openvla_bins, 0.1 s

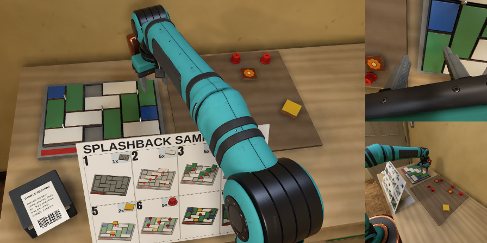R -85 -114 1052, -3 57 82, -88 38 -30, 57. Base. Camera 884, 6 -59 -81

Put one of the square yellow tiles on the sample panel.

151 130 129 128 124 123 132 128 128 128
